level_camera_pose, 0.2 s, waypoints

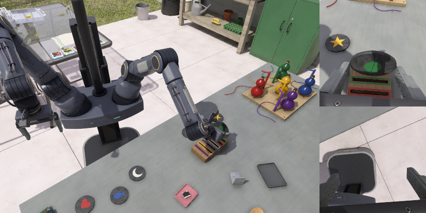R -457 654 546, 0 100 0, -94 0 -33, 110. L 285 763 657, 63 57 52, 64 0 -77, 74. Base. Camera 1663, 0 68 73, 100 0 0
R386663387500600500406500467110 L571691414563557552564500423074 B500500500

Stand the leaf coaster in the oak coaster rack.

L571691414563557552564500423065
